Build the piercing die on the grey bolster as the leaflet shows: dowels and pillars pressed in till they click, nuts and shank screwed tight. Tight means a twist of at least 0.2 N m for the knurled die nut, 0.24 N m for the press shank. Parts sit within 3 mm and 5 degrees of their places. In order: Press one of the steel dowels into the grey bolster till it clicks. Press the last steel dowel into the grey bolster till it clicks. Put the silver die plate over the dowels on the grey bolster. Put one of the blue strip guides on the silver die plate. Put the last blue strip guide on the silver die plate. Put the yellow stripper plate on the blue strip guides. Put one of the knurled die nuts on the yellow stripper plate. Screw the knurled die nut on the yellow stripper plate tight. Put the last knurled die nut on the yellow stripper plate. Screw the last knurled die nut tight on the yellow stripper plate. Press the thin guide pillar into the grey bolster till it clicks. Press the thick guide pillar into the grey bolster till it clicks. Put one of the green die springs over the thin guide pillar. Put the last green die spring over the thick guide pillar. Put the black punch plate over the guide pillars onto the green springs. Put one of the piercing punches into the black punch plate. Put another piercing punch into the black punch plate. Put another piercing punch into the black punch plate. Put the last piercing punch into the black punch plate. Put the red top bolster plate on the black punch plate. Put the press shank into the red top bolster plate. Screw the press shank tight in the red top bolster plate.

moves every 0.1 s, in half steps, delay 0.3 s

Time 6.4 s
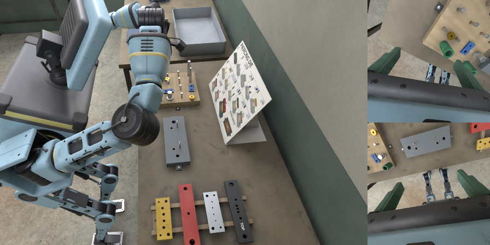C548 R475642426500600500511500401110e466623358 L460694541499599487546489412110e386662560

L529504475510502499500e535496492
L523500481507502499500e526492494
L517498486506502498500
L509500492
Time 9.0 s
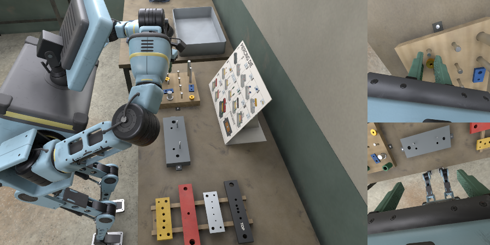C548 R475643426500600500511500401110e466623359 L474715535501600500592500460024e400666558

hold
hold
R500500500500500500460 L500500500500500500476
R500500500500500500460
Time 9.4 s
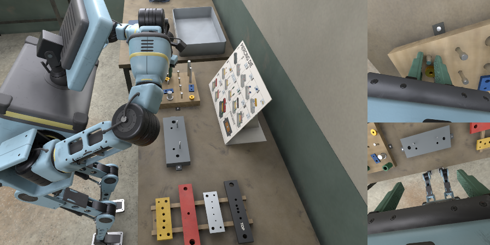C548 R475643426500600500511500401110e466623359 L474722535501600500592499460024e399667558

R500500500500500500460
R500500500500500500473
hold
hold
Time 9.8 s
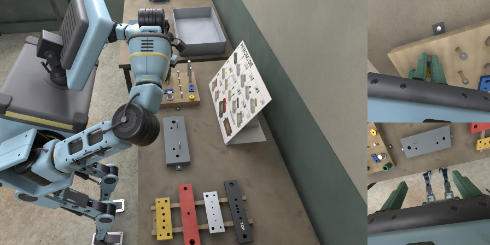C548 R475643426500600500511500401086e466623359 L474722535501600500592499460009e399667558

R502504496500498500500 L500496500
R513520476500492500500e503502466 L500480500
R528540453500484500500e501500436 L500460500
R543558430500474500500e497496416 L500440497
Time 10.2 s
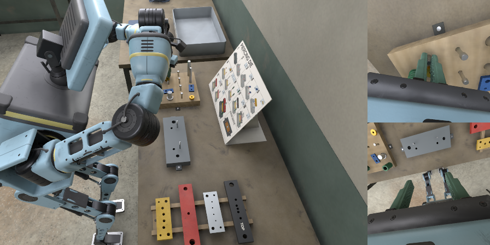C548 R475643426500600500511500401066e466623358 L474722535501600500592499460009e399667558

R550570416500464500500e491500403 L500424494
R551574412500456500500e497522406 L503404479500506500500
R551576412501450502500e504550415 L505398456500514500500
R554574412500446500500e504558424 L510430419500522500500
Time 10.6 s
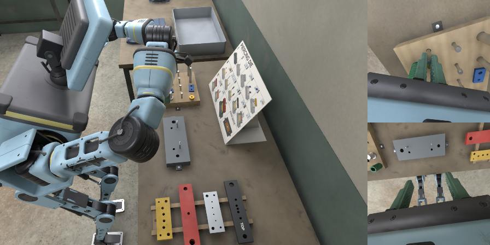C548 R482652415500600500526500403066e467623347 L474713535501600500592499460009e399665558

R554576412500444500500e498556429 L513474385501526502500
R551576412500442500500 L516502366501528502500
R553576411500440500500 L516514364500532500500
R554576412499440498500 L514518365498536501500
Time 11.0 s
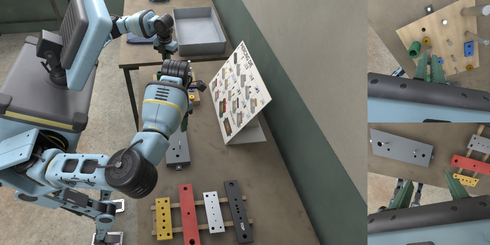C548 R493669396500600501559501420066e466632328 L475696522502600500586499449009e405661556

R553574414499440498500 L514520365498536501500
R553574414500442500500 L514520365500538500500e583498438
R553576414500446500500e481536459 L516518366500538500500e581482429
R553576411500450497500e482532466 L516516366500538500500e581486419
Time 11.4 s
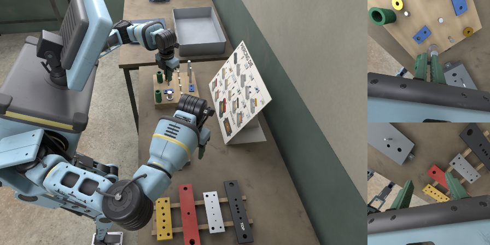C548 R504685377500600501588500452066e464644314 L478698493501600500571500430009e422663548

R553574414500454497500e484532472 L514518365499538498500e577500409
R546572424500460500500e490540482 L514520365499536498500e569506405
R539564438500470500500 L514518365500534500500
R526558457499480498500 L516516366500532500500
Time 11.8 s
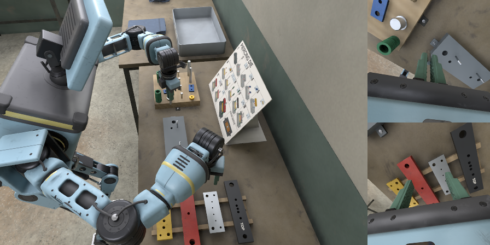C548 R515702357500600501599500489066e460653306 L480702464501600501548500413009e440662532

R515550474500488497500 L514518368500530500500
R507528489 L512520378499526498500
R502508496500498500500 L510524394499520498500e524504401
L509530424499514498500e513506429
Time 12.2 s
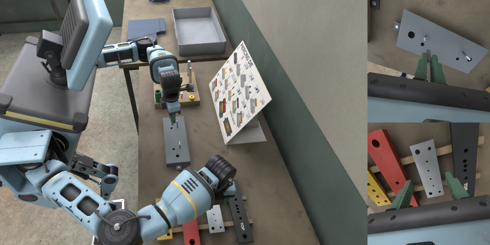C548 R522715345500600500600500509066e459660303 L483706435501600501525501403009e455663509

L505534454499508498500e505514456
R500500503 L503524479e501512483
hold
L501500502
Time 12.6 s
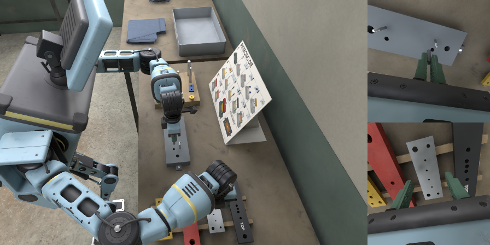C548 R523718344500600501599500511066e458662303 L485712414501600501512501401009e460664488

hold
L500502500
L497508500498500501500
L494514500
